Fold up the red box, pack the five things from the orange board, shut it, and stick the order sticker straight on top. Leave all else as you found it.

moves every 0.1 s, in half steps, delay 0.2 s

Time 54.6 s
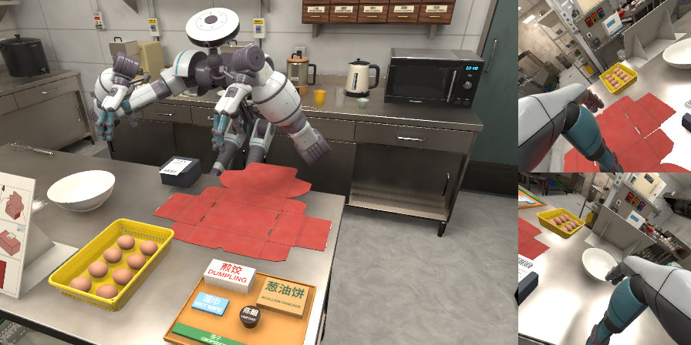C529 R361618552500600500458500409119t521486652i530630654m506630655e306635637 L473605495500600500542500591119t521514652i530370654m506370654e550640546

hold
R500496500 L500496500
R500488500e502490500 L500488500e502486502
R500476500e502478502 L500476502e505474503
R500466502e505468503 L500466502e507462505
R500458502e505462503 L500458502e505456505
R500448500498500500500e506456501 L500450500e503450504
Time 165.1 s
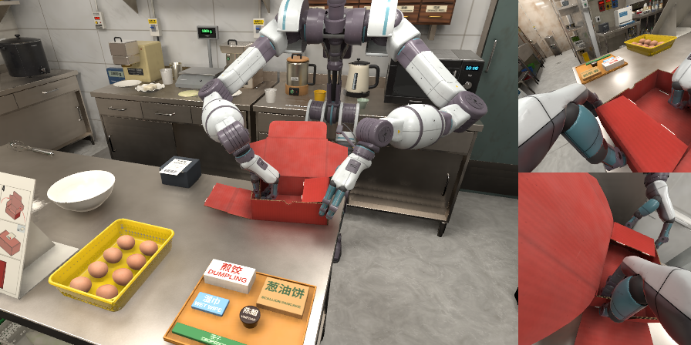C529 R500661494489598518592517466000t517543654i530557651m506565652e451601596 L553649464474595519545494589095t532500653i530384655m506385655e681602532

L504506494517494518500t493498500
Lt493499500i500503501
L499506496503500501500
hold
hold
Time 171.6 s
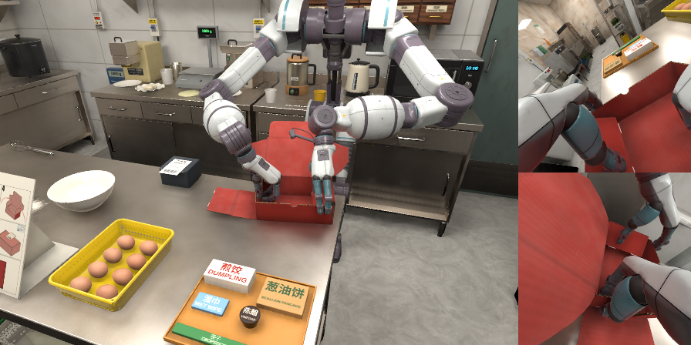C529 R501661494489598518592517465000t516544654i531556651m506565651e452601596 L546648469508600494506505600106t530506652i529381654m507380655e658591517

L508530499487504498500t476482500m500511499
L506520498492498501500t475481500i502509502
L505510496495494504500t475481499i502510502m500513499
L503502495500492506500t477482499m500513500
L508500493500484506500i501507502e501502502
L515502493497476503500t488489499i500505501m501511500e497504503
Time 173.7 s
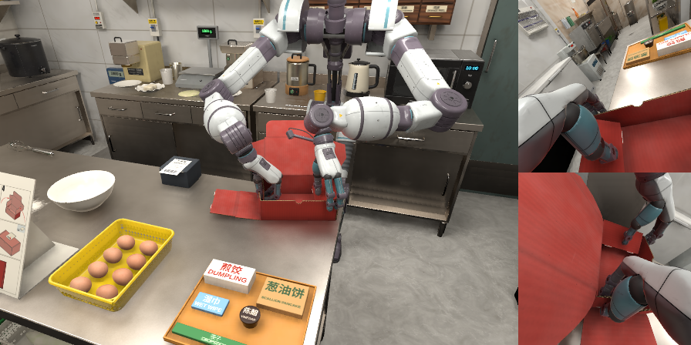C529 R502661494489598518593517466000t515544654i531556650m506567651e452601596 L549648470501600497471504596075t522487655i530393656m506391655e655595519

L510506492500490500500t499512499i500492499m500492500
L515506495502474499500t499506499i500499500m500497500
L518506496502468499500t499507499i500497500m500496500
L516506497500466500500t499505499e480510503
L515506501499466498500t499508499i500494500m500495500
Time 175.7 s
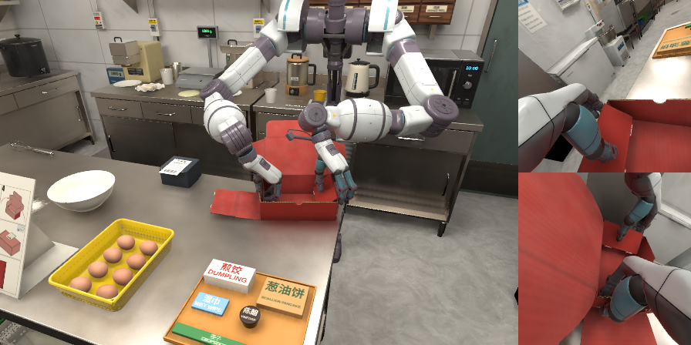C529 R502661494489598518592517466000t515544654i531556650m506567651e452601596 L555648477502600497441503580073t523484654i530391655m506391654e651602522

Lt499502500i500504500m500502500
L493504498500502500500t499504500i500502500m500498500e498494494
L491504499499504498500t499509500i500498500m500494500
L489504499t499510500i501496500m500492500
L489504499497504499500t500505500i501501500m500498500
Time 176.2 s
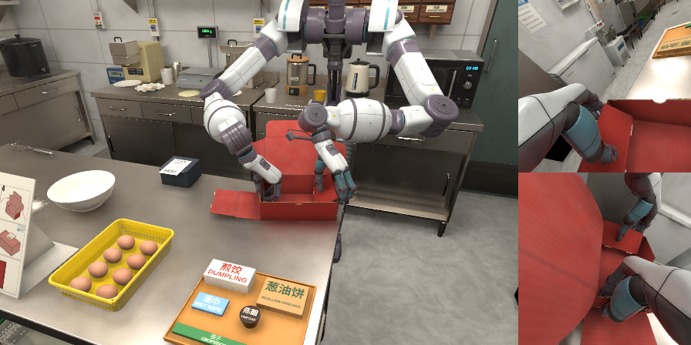C529 R502661494489598518592517466000t515544654i531556650m506567651e452601596 L555648477502600497441504580074t522487654i529391655m506394654e651601522

L491506499494506496500t500503500i501501500m500498500
L496508499491508492500t500502500i501500500
L496510499489508491500t500498500i501502500m500501500
L497510499489506493500t500494500i500505501m500502500
L497508499494504496500t500490500i500507501m500504500
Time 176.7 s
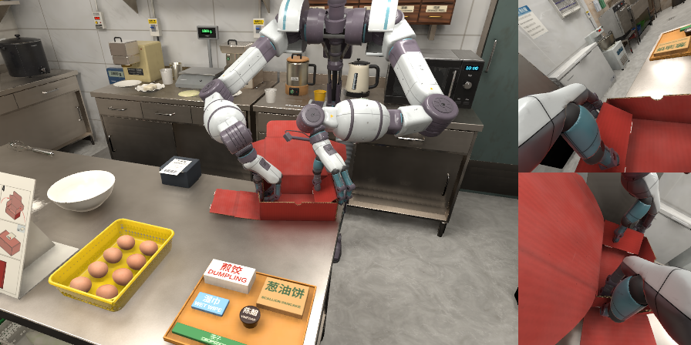C529 R502661494489598518592517466000t515544654i531556650m506567651e452601596 L554648477504600494443508582088t522496654i529386654m506389654e650601521

Lt500492500m500502500
L497506497499502498500t499494500m500502500
Lt499497500i501504500m499500500
L499508496496504495500t499499500
L500512494492508488500i501503500m500499500
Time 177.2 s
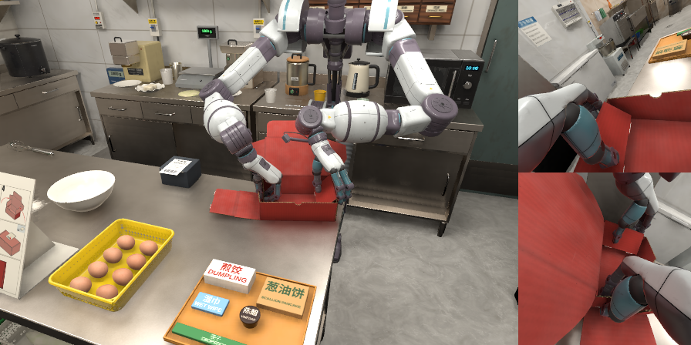C529 R502661494489598518592517465000t515544654i531556650m506567651e452601596 L554649477508599488446514583084t523493654i529386655m506391654e650600521

L502514493486514484500t499497500i501504501m501500500
L504516494484516478500t498491500i501507501m501502500
L507518496485518475500t497483500i501511501m500504500
L511520494487520475500t495472499i501517500m500507499e500480487
L515524493489522474500t494469499i502518500m500506499
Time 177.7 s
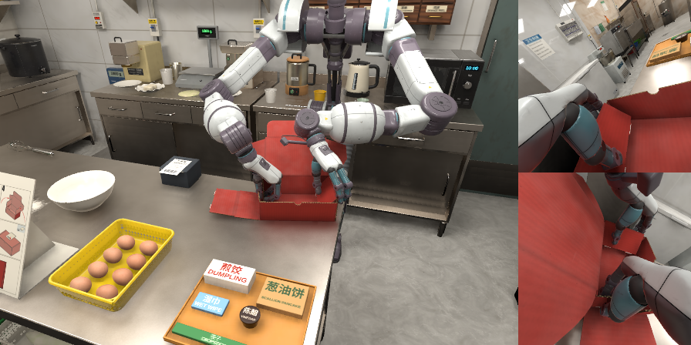C529 R502661494489598518592517465000t515544654i531556650m506567651e452601596 L555649477516597480454525585087t528497653i528387655m506392654e649599520

L514526491t492468498i502519499m500506499
Lt489469499i503517500
Lt488472499i503516500m500502500
Lt487474499i503514500
L509526489489506487500t492476499i502513500m500499500
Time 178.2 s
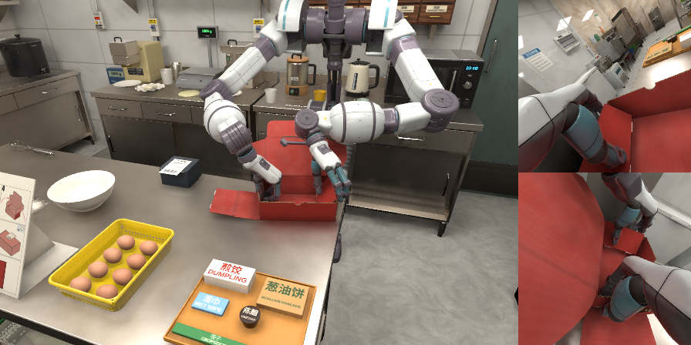C529 R502661494489598518592517465000t515544653i531556651m506567651e452601596 L556648477521595478462529588082t536497653i527390654m506401653e649596518

L504524488491496492500t491482500i502510500m500497500e484472484
L502522487493486498500t490491501i502504500m500493501e471430463
L501514483496480501500t490498501i502500500m500491501e465418459
L499508485499478504500t490498501e468434469
L498506488502476506500t488498500i503497500m500495500e471454478
L496502489503478508500t488497499i502497500m500497500e476466485
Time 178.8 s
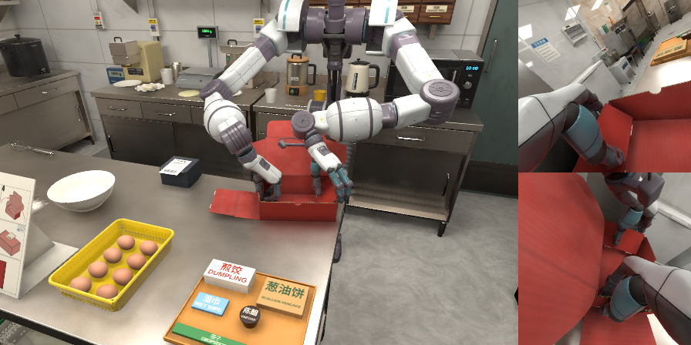C529 R502661494489598518592517465000t515544654i531556651m506567651e452601596 L556649476519596481449527582084t530497653i528392654m506393654e645586513

L497502486504488505500t490499499i501496500m500496500e490478491
L499502485503500503500
L502506487505506503500t497503500i500496500m500495500
L501506485505508503500t498500500i500499500m500499500
L501506485503508501500t499503500i500497500m500497500
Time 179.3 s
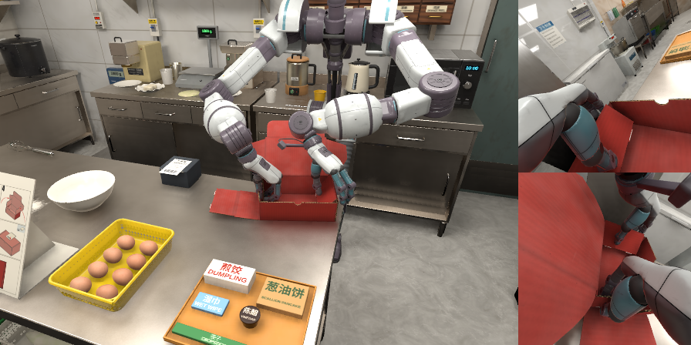C529 R502661494489598518592517465000t515544654i531556651m506567651e452601596 L555649475516598485438522576089t518497653i530388654m506388654e642579510

L500506487503510501500t500500501i500499500m500499500
L499506485503512501500t501503501i500495500m500496500
L499506485503512501500t502500501i500498500m500499500
L497506486503512501500t503502500i500496500m500496500
L497506486503512503500m500497500
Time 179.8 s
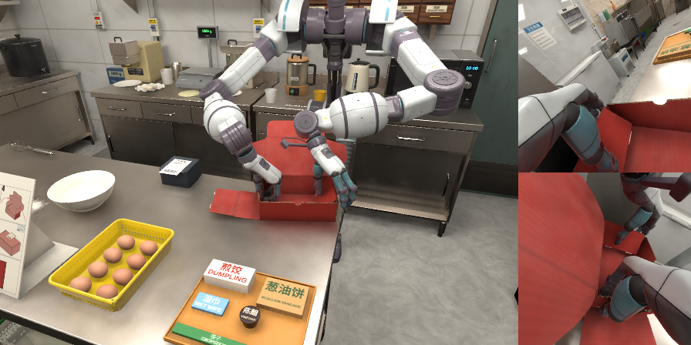C529 R502661494489598518592517465000t515544654i531556651m506567651e452601596 L555649472513598487444518581098t517502653i530384654m506384654e645577509

L497506484503512503500t502505500i500494500m500493500
L496506487503516501500t502501501i500498500m500498500
L489506491502524499500t502504500i500496500m500496500e516482497
L482506496502534499500t501501500i500499500m500499500
L478506497500540500500
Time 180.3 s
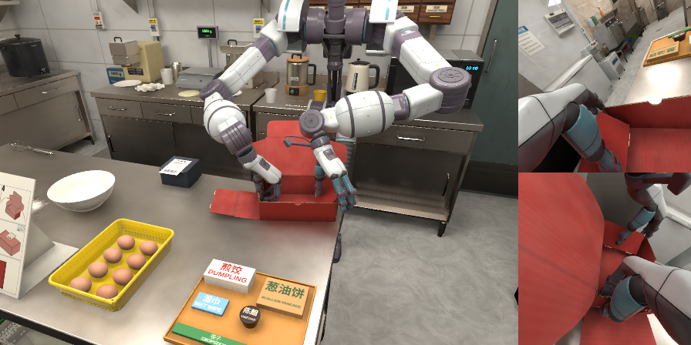C529 R502661494489598518592517465000t515544654i531556651m506567651e452601596 L555649470510599488453515587111t521508653i530377654m506378654e649575509

L477508499501540502500t499497500i500502500m500502500
L477506499501540502500t499496501i499503501m500501500e527482499
L478506499500540500500t499491502i499506501m500503500e525480500
L478504499500536500500t499483503i499511502m500506501e523484501
L484506501500530500500t499482502i500511501m500507500e522490501
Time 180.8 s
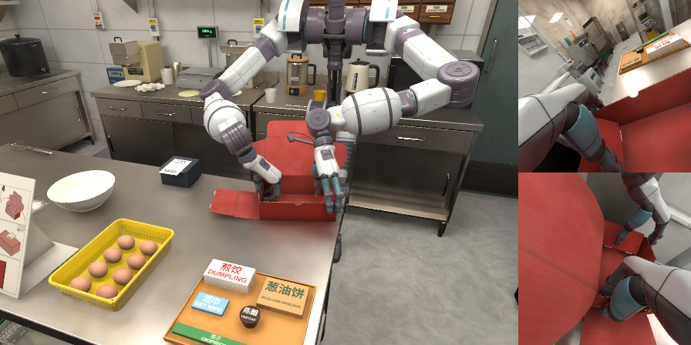C529 R502661494489598518592517465000t515544654i531556651m506567651e452601596 L549649470506599485487515598109t523507654i530378655m506378654e654571509

L490506501500518500500t499476501i500514501m500508500
L495508504t499479500i500514501m500507500
L496508506499504503500
L497508505498502501500t500487497i500512499m500507499
L499506503m500506499
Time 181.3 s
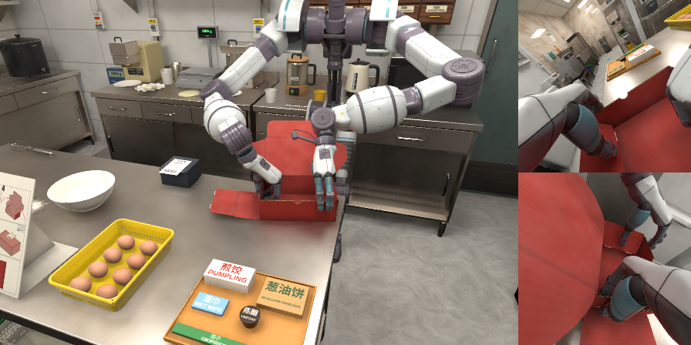C529 R502661494489598518592517465000t515544654i531556651m506567651e452601596 L547649471504599484505516599067t523479656i529395657m506388655e658568509

L497506505497500499500t500482494i500526495m500520498
L497504505t499490496i501520497m500517499
L496504508t499498498i501516497
Lt499508501i501507499
Lt499511502i501503499m500501500
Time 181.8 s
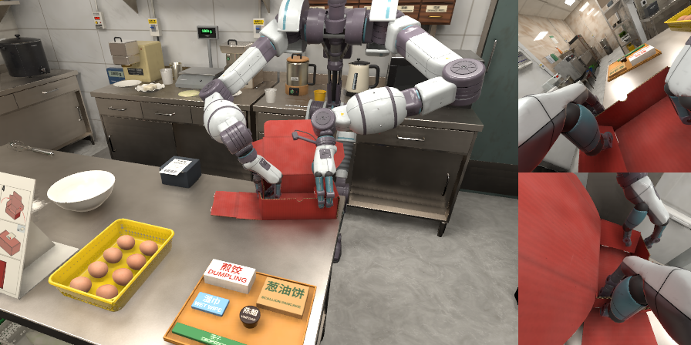C529 R502661494489598518592517466000t515543654i531555650m506567651e452601596 L548650472504598482504518598032t523460651i529407655m506407653e658569509

Lt499511502i501502500m500499501
Lt499509501i501501500
hold
Lt499505501i500502500
R496534501 Lt499506501i500499500m500498500
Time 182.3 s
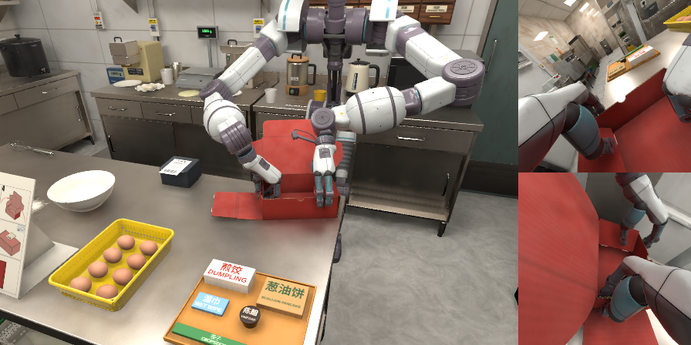C529 R502661494489598518592517466000t515544654i531555650m506567651e452601596 L547650472503598482505518598046t523472652i530406655m506406654e658569509

R496538501 Lt499513501i500492500m500490500
R497542503 L495504497500500500500t499519500i500484500m500487500
R497546503 Lt499519500i500484500m500483500
L497506497t499517499i500487499
L499506498503500501500t499512499i500494500m500493500
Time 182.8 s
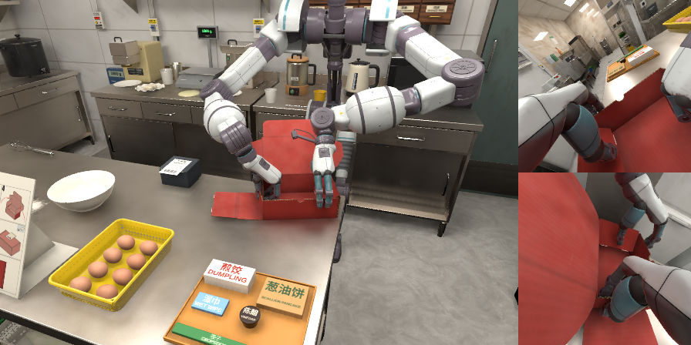C529 R502661494489598518592517465000t515544654i531555650m506567651e452601596 L547650473503598481505518598073t522487654i530394655m506395655e658569509

R496546501 L499506498t499508499i500499500m500498500
L499504498503498501500t499505499
L498506501
L498506501503498501500t498501500
L499506498504500501500t499497501
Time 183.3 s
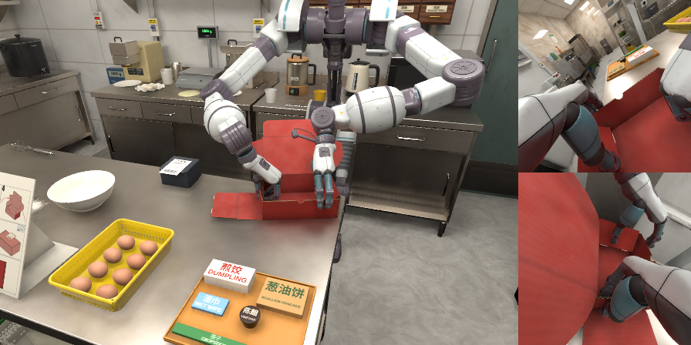C529 R502661494489598518592517465000t515543654i531555650m506567651e452601596 L547650474502598483504517598095t522501653i530386655m505386655e658570509

L499506498504500501500t499492501i500504500m500502499
L499506498t500488501i500506501m500503500
L498506501503498501500t500488501i500507501m500503500
L500506500t500494500i500504500
L500506500504498501500t499497500i500504500m500502500
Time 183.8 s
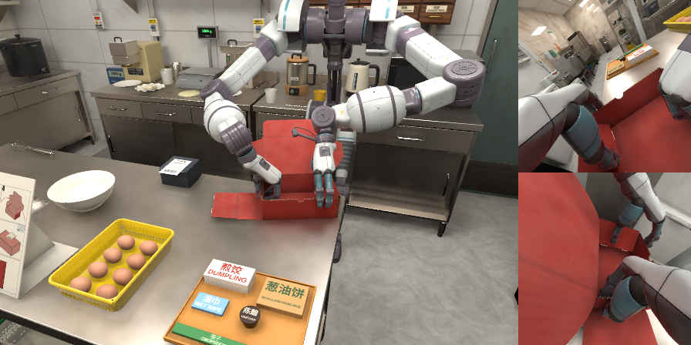C529 R502661494489598518592517466000t515543654i531555650m506567651e452601596 L547650476501599485503515599086t522494654i530388655m506388654e659570510

L499506498t499500500m500502500
L497506499t499501500
L498506501503500501500t499502500i499502500e499494498
L499506503504498501500t499503500
L499506503
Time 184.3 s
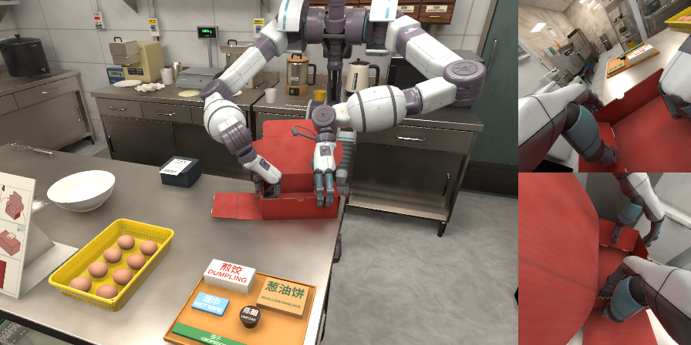C529 R502661494489598518592517466000t515543654i531555650m506566651e452601596 L547649477501599486501514599080t523489654i530389655m506389655e660570510

Lt499503499i500503500
Li500503500
hold
hold
L497508497497502499500
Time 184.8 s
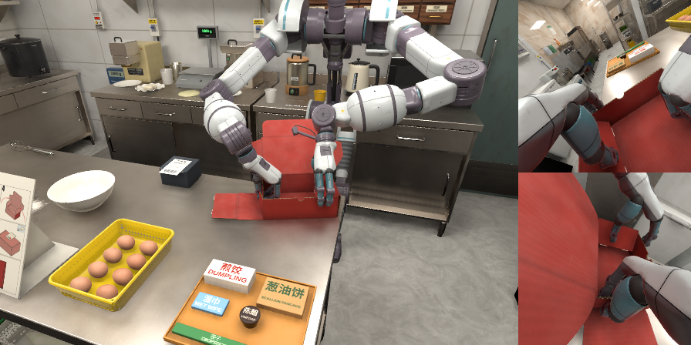C529 R502661494489598518592517466000t515543654i531555650m506566651e452601596 L547649478500599488500512599084t522492653i530387654m506388655e660570510

L497510497495504497500t499501500
L499512498492506496500
L499512498490506495500i500503500
L499512498492504496500m500502500
L497510497
hold
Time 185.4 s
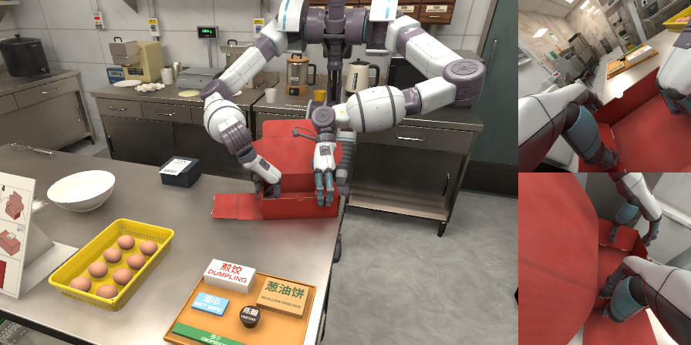C529 R502661494489598518592517465000t515543654i531555650m506566651e452601596 L548650477502598482504518598085t522494653i530387654m506389655e659570510

hold
L501512496493508492500
L507516496489516485500
L511516494489520480500
L510514492494518481500
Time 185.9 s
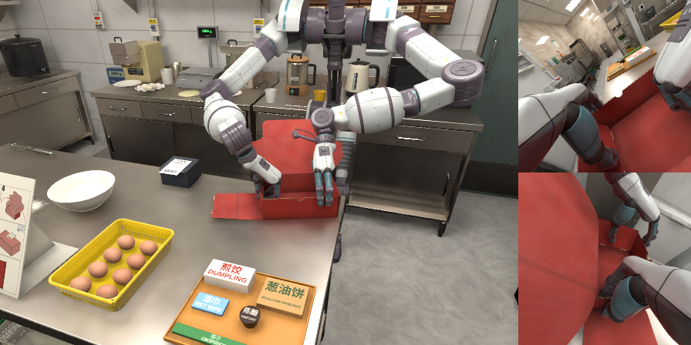C529 R502661494489598518592517465000t515543654i531555650m506566651e452601596 L548651477505597477508522597085t522494653i530387654m505389655e659570510

L506512494497512486500e499486496
Le499490496
L501510496
hold
L501510496
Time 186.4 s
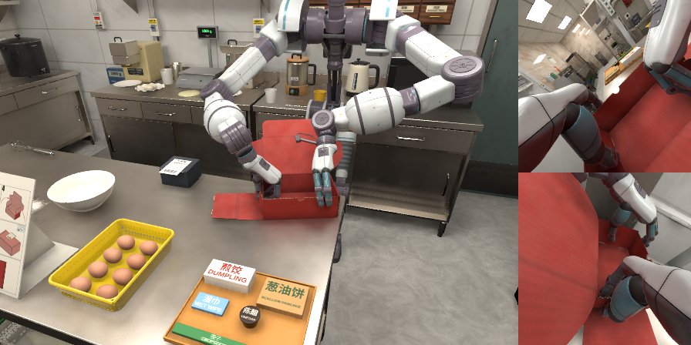C529 R502661494489598518592517465000t515543654i531555650m506566651e452601596 L550651477512595472520525595085t523494653i530386654m506390655e658568509

L507512496501502496500
L515514495501504491500
L520514495501504489500
L520512495501504489500
L513512496
hold
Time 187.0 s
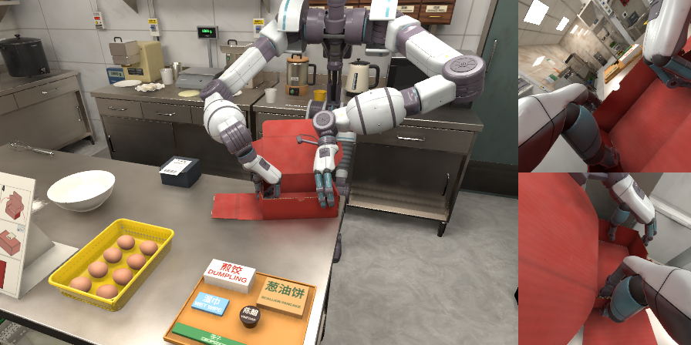C529 R502661494489598518592517465000t515543654i531555650m506566651e452601596 L553652477516595471522525594086t525494653i531385654m506390655e659567509

hold
L513506500491498503500t494501500i499505501
L518502502480492509500t494503500i499503501m500498500e513514506
R497546503 L516500505472492512500t493505500i499501501m500496500e506518506
L515500506471492508500t492507500i500500501m500495500
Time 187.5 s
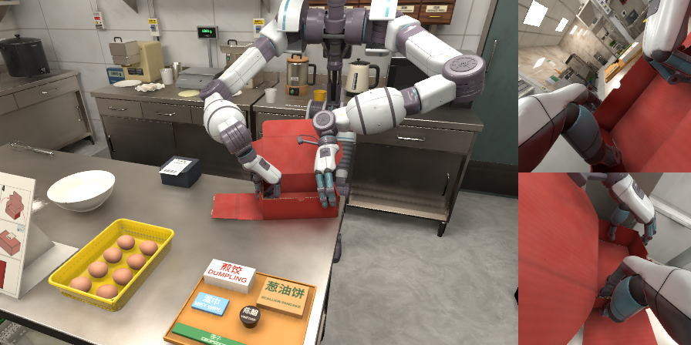C529 R502661494489598518592517466000t515543654i531555650m506566651e452601596 L554652477517594470522526594085t528493653i531385654m506390655e659567509

L511502507469492502500t490507499
L509502508468492498500t488508499
L507504508467494496500t487509498
L509504508470492498500t489505499m500502500e468522500
L508506506475492496500t491504499i500499500m501500500e468516500
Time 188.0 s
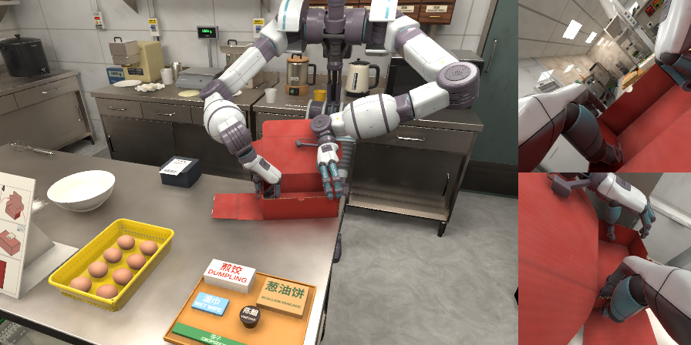C529 R502661494489598518592517466000t515543654i531555650m506566651e452601596 L556648478515585449510550586088t529493654i530385655m505385655e656573510

L506510504483492493500t492497500i500503500m500502500
L505510503487492494500t493489500i499508501m500505500
L503512503489492493500t493485500i499511501m500506500e479526505
L493510504490494495500t494478498i500515500m500509499e501568527
L491508503490494495500t493478497i500514499m500509499e527612554
